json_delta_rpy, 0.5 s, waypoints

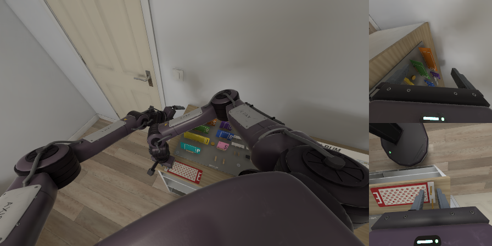R 388 -44 60, 0 0 -100, 74 67 0, 32. L 597 -219 184, 23 -80 -55, 5 -56 83, 110. Base. Head -26 51. Camera 126 -34 753, 56 -27 -79, -44 -90 0

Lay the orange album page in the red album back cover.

{"right": {"position": {"x": 43.8, "y": -95.1, "z": 65.4}, "rotation": {"roll": 0.3, "pitch": 0.1, "yaw": -21.1}}, "left": {"position": {"x": 0.3, "y": -0.5, "z": 0.1}}}
